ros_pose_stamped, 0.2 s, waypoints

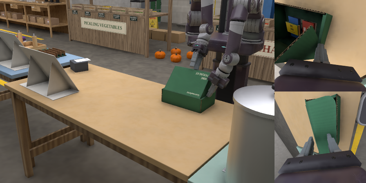R 382 3 206, 50 1 -87, -87 -2 -50, 46. L 449 142 90, 10 -38 -92, -2 92 -38, 0. Base. Camera 1780 775 662, -71 -61 -36, -65 76 0
right_pose: {position: {x: 0.3822, y: 0.0030, z: 0.2061}, orientation: {x: -0.689, y: 0.677, z: -0.181, w: 0.184}}
right_gripper: {position: 0.0460}
left_pose: {position: {x: 0.4494, y: 0.1425, z: 0.0904}, orientation: {x: -0.019, y: 0.980, z: -0.194, w: 0.049}}
left_gripper: {position: 0.0000}
base: {forward: 0.0000, left: 0.0000, turn_left: 0.000}

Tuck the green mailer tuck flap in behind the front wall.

right_pose: {position: {x: 0.3851, y: 0.0024, z: 0.1831}, orientation: {x: -0.689, y: 0.677, z: -0.181, w: 0.184}}
left_pose: {position: {x: 0.4494, y: 0.1427, z: 0.0822}, orientation: {x: -0.019, y: 0.980, z: -0.191, w: 0.049}}
left_gripper: {position: 0.0005}
base: {forward: -0.0001, left: 0.0000, turn_left: 0.000}
